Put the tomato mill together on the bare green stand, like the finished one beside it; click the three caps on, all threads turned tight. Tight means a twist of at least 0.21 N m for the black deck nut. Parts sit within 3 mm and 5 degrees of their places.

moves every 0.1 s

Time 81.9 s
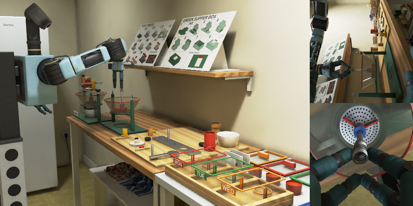C509 R447553714499600499509499400012t519485630i519513630m481504629r481494629e451503638 L343575725573496432504600499112t519566631i519434631m481434631r481566631e260518736

R499525499
R499528499
R499528498
R499527498
R499524498
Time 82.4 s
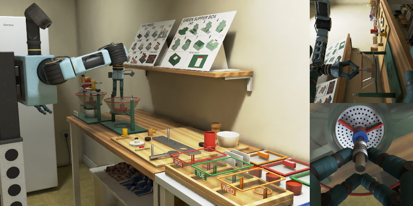C509 R447565714499600499509499400012t519485630i519513630m481504629r481494629e453508638 L343575725573496432504600499112t519566631i519434631m481434631r481566631e260518736

R500518499
R500513499t500510497i500485493m500487493r500514493
Rt500503499i500495498m500495498r500505498
Rt500499500i500501500m500501500r500499500
Rt500497500i500503500m500503500r500497500
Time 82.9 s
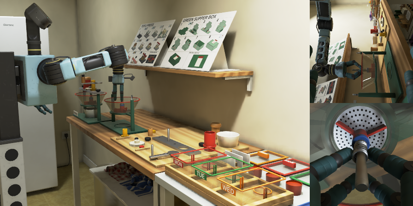C509 R447570714499600499509499400015t519483631i519514630m481506630r481492630e453511638 L343575725573496432504600499112t519566631i519434631m481434631r481566631e260518736

Rt500495500i500505500m500505500r500495500
Rt500492500i500508500m500514501r500488501
Rt500495500i500506500m500514501r500488501
Rt500499500m500511501
hold
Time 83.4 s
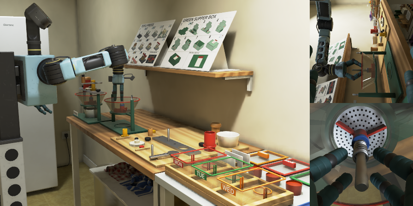C509 R447570714499600499509499400028t519477631i519522630m481520631r481480631e453511638 L343575725573496432504600499112t519566631i519434631m481434631r481566631e260518736

Rm500503500r500498500
hold
Rm500501500r500499500
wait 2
R499490498
R499480498
R500469498
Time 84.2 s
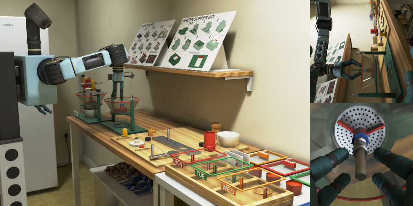C509 R446566714499600499509499400028t519478631i519522630m481522631r481478631e453510638 L343575725573496432504600499112t519566631i519434631m481434631r481566631e260518736

R501463498t500493500i500507500m500507500r500493500
R503462494500501500500t500481500i500519500m500519500r500481500
R507465488500503500500t500480500i500521500m500521500r500479500
R517475473500507500500i500516500e503488476
R528485460500512500500
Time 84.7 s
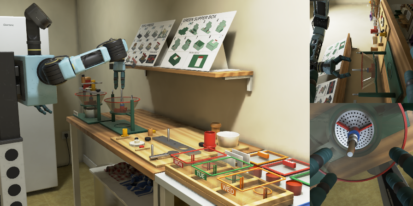C509 R450552709499600499504499400068t519457631i519542631m481542631r481458631e453504634 L343575725573496432504600499112t519566631i519434631m481434631r481566631e260518736

R535496450500515500500r500497500
R537503446500516500500
R537511447500516500500
R536516448499516500500
R535522450499516500500
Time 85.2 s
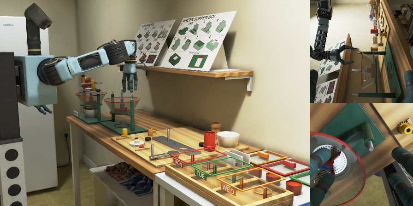C509 R466555687498600500480500402071t519457631i519544631m481544631r481456631e456506613 L343575725573496432504600499112t519566631i519434631m481434631r481566631e260519736

R534525450499516499500
R534527451499516499500e497513461
R534527451499516499500e495513463
R534527451500516500500e494513466
R534527451500516499500
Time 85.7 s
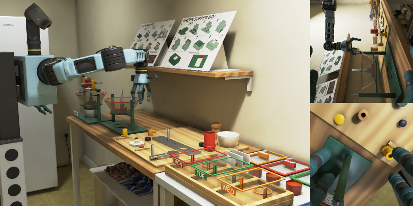C509 R482567666499600500457500410071t519457631i519544631m481544631r481456631e455513596 L343575725573497432504600499112t519566631i519434631m481434631r481566631e260519736

R534528451500516499500
R534528451499516499500
R534527451499516499500
R534527452500516499500
R534527452500516499500
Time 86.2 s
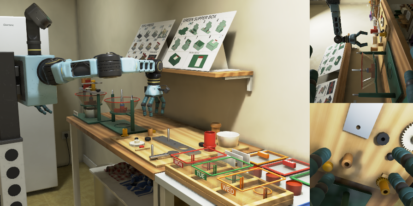C509 R497579645499600501436500423071t519457631i519544631m481544631r481456631e452519584 L343575725573497432504600499112t519566631i519434631m481434631r481566631e260519736

R534527452500516499500
R534527451499516499500
R534527452499516499500
R533527452499516499500
R532525454500515499500e502504504
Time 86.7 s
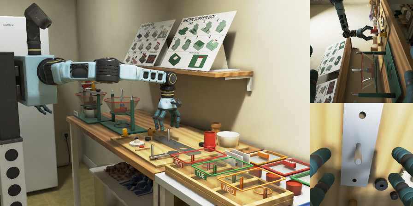C509 R512591624499600500420499440071t519457631i519544631m481544631r481456631e451524581 L343575725573497432504600499112t519566631i519434631m481434631r481566631e260519736

R527521461500512499500e503504505
R521515471500509498500
R512508484
R505503493500503499500
hold
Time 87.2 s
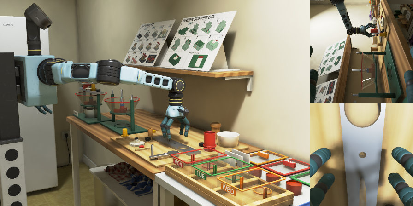C509 R520597614500600501414500449071t519457631i519544631m481544631r481456631e452525583 L343575725573497432504600499112t519566631i519434631m481434631r481566631e260519736

hold
hold
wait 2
R498499501
R498498502
hold
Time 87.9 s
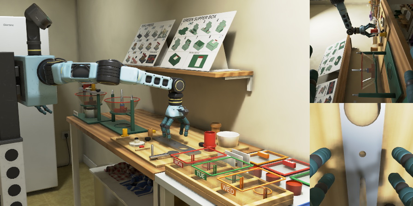C509 R519596615500600500414500450071t519457631i519544631m481544631r481456631e452525583 L343575725573497432504600499112t519566631i519434631m481434631r481566631e260519736

hold
hold
hold
R498508499
R497515499
R497520499499500500500
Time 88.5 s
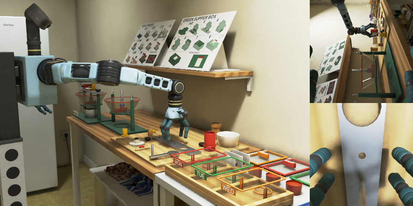C509 R519600615500600500414500450071t519457631i519544631m481544631r481456631e452526583 L343575725573497432504600499112t519566631i519434631m481434631r481566631e260519736

R498520499
R498518499
R499516499
R499510500
R499505500
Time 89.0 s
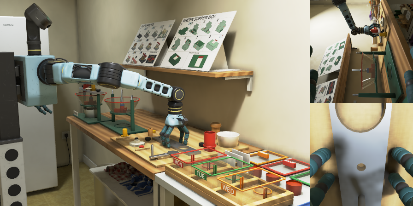C509 R519607615500600500414500450071t519457631i519544631m481544631r481456631e453528584 L343575725573497432504600499112t519566631i519434631m481434631r481566631e260519736

hold
Rt500507500i500493500m500493500r500506500
Rt500504500i500494500m500494500r500505500
Rt500516499i500476498m500477498r500524498
Rt500528494i500459488m500459488r500543488
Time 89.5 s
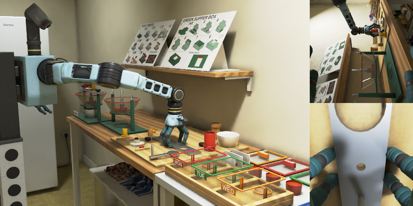C509 R519607615500600500414500450055t519464631i519535631m481535631r481463631e452528584 L343575725573497432504600499112t519566631i519434631m481434631r481566631e260519736

Rt500537487i500449476m500449476r500553476
Rt500535488i500452477m500452477r500549478
Rt500531490i500455480m500455480r500545481
Rt500528492i500458483m500458483r500542485
Rt500527493i500460485m500460485r500539486
Rt500525494i500462487m500462487r500537488
Ri500463487m500463487r500536488
Rt500524494i500464488m500464488r500536489
R499498500r500535489
R498490501500499500500
R496481504500497500500
R490470513500488499500
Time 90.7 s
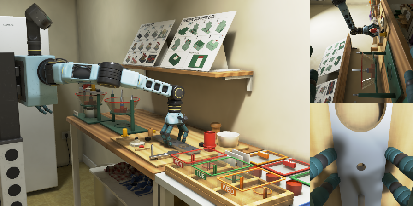C509 R518604616500600500415500448053t519465630i519534631m481534631r481465631e452528584 L343574725573497432504600499112t519566631i519434631m481434631r481566631e260519736

R484464522500477499500
R477458533500466500500
R473456539500460500500
R471455543500457501500
R470455544501456501500e501485504
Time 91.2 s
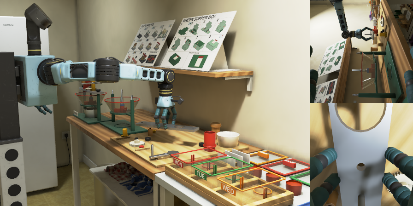C509 R508587630501600499452500412053t519465630i519534631m481534631r481465631e450523580 L343575725573497432504600499112t519566631i519434631m481434631r481566631e260519736

R470455544500455501500
R469455544500455501500
R469456544500456501500
R469457545501456501500
R468459546501455501500
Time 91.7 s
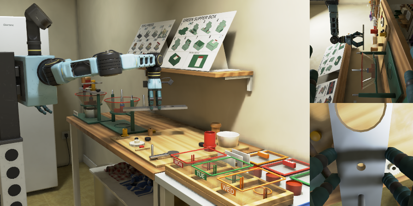C509 R496568649501600500517500401053t519465630i519534631m481534631r481465631e452517585 L343575725573497432504600499112t519566631i519434631m481434631r481566631e260519736

R467462547501455501500
R466466548500455500500
R465470550500455500500e508483533
R465474551500455501500e507483536
R464478552500455501500e506484539
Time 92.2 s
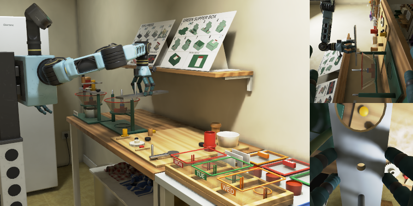C509 R481556670501600500575499434053t519465630i519534631m481534631r481465631e455510597 L343575725573497432504600499112t519566631i519434631m481434631r481566631e260519736

R463482553500455501500e504486541
R463485554501455501500
R462489554501455501500
R462492554500456501500
R461494555500456500500
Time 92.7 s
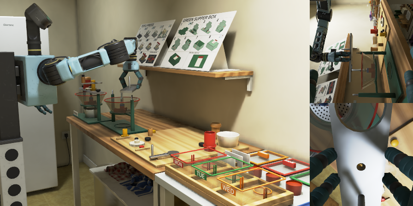C509 R465551694500600499600500495053t519465630i519534631m481534631r481465631e456506616 L343575725573497432504600499112t519566631i519434631m481434631r481566631e260519736

R462494554500457500500
R465495550501460500500
R470497543501465500500
R479503530501475500500
R487508517501486500500
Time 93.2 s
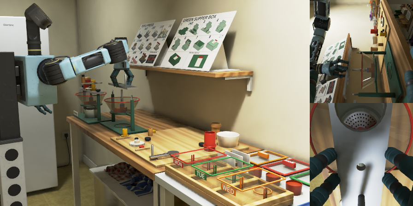C509 R452551714501600500589499546053t519465630i519534631m481534631r481465631e453506636 L343575725573496432504600499112t519566631i519434631m481434631r481566631e260519736

R494508506500494500500
hold
hold
hold
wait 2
R501498497
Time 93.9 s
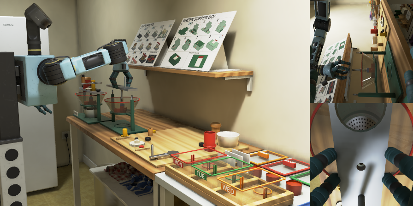C509 R451553715501600500587500549053t519465630i519534631m481534631r481465631e452507638 L343575725573496432504600499112t519566631i519434631m481434631r481566631e260519736

hold
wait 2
R499498498
hold
hold
R499499497501500500500
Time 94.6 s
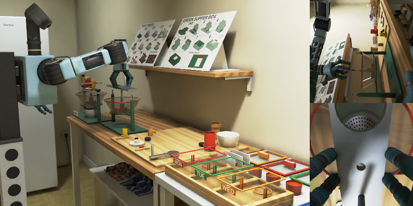C509 R451553714501600500587500549053t519465630i519534631m481534631r481465631e452507638 L343575725573496432504600499112t519566631i519434631m481434631r481566631e260519736

R499501497
hold
hold
R499501498
R499502498
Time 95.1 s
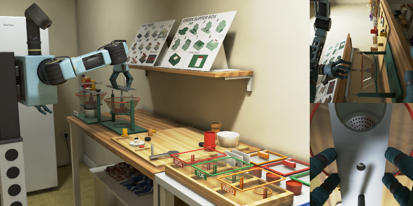C509 R451554714501600501587499549053t519465630i519534631m481534631r481465631e453507637 L343575725573496432504600499112t519566631i519434631m481434631r481566631e260519736

R499504498
R499505498e500500500
R499506498
R499506499
hold
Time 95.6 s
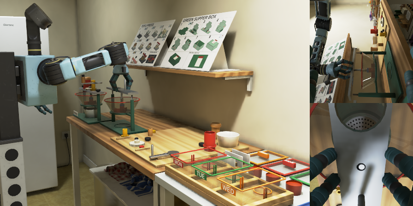C509 R451557714501600501587499549053t519465630i519534631m481534631r481465631e453508637 L343575725573496432504600499112t519566631i519434631m481434631r481566631e260519736

hold
R499499498
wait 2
R499499499
R499500499500501499500
R499501499
R499502499
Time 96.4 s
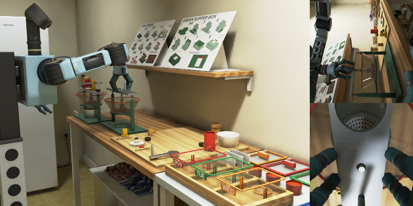C509 R451558714501600500588499548053t519465630i519534631m481534631r481465631e453508637 L343575725573496432504600499112t519566631i519434631m481434631r481566631e260519736

R500502499
R500502499
hold
R499500498
hold
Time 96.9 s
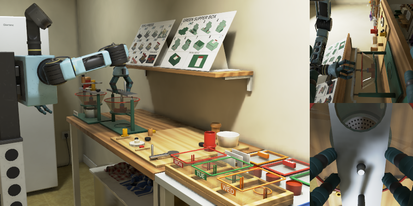C509 R451559714501600500588499548053t519465630i519534631m481534631r481465631e453509637 L343575725573496432504600499112t519566631i519434631m481434631r481566631e260519736

R499498498
hold
R499499498
R499505498
R500511498
R500514499
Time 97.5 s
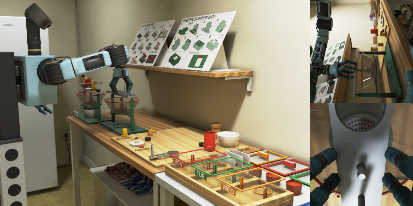C509 R451562714501600501587499548053t519465630i519534631m481534631r481465631e453510637 L343575725573496432504600499112t519566631i519434631m481434631r481566631e260519736

R500513499t500518497i500472492m500472492r500526494
Rt500506500i500490499m500490499r500509499
R499503498t500499500i500501500m500501500r500499500
Rt500497500i500503500m500503500r500497500
Rt500495500i500505500m500505500r500495500
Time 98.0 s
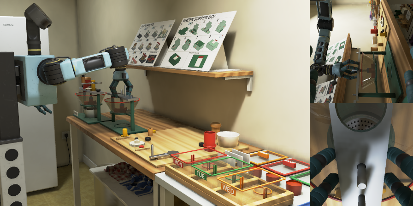C509 R451565714501600501588499548059t519462630i519538631m481538631r481462631e454511637 L343575725573496432504600499112t519566631i519434631m481434631r481566631e260519736

Rt500493500i500507500m500507500r500493500
Rt500495500r500495500
Ri500503500m500503500
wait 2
R500488499
R500477499
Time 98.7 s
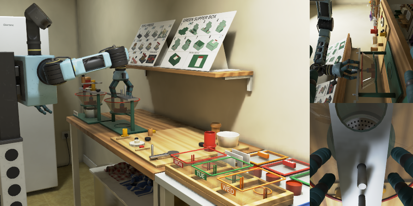C509 R451564714501600500588499548070t519457631i519543631m481543631r481457631e454511637 L343575725573496432504600499112t519566631i519434631m481434631r481566631e260519736

R499466499
R499461498t500507500i500494500m500494500r500506500
R501459495t500513500i500488500m500488500r500512500
R504463489500502500500t500513500i500488500m500488500r500512500
R512478473500506500500t500512500i500488500m500488500r500512500e503488478
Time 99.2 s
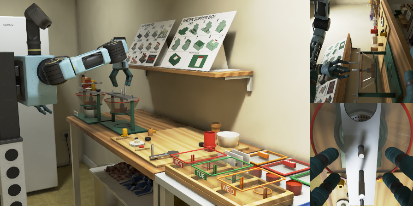C509 R451548713501600501588498548050t519468631i519534631m481534631r481466631e452505637 L343575725573496432504600499112t519566631i519434631m481434631r481566631e260519736

R520495457500510500500t500504500i500494499m500494499r500506499
R526509444500513501500t500514497i500477494m500477494r500523494
R529515439500514501500t500503500i500494499m500494499r500506499
R529518438499514501500t500515496i500478493m500478493r500522493
R528520439499515500500t500496502i500507503m500507503r500493503
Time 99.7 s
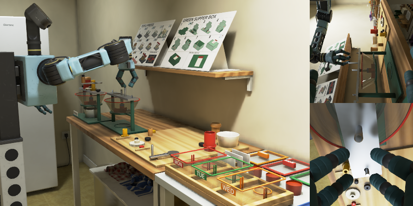C509 R462550692501600501595499532020t519480629i519517628m481517628r481483628e457507616 L343575725573497432504600499112t519566631i519434631m481434631r481566631e260519736

R527523441499515500500
R527527442499515500500
R526532444499515500500i500506501m500506501
R525537446499515500500e490516455
R523542449500515500500r500499500
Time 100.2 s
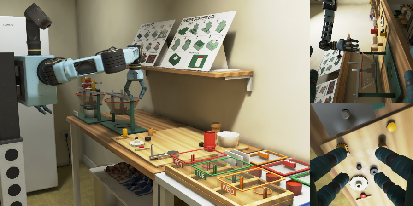C509 R474563668501600500600499510033t519476631i519525631m481524631r481475631e455515593 L343575725573497432504600499112t519566631i519434631m481434631r481566631e260519736

R521544452500515500500
R520546454500515500500
R519547455499515500500
R519548455499515500500
R518548457500515500500
